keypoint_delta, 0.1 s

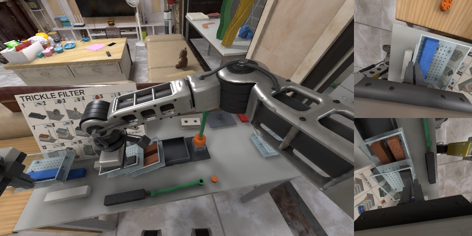R -174 413 185, -6 100 0, 16 1 -99, 7. L -455 433 124, 1 100 0, -17 0 98, 3. Base. Camera 1314, 0 74 68, 100 0 0

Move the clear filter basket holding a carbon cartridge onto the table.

R504494529489500511493500489 L500500500501499496499499505 B500500500
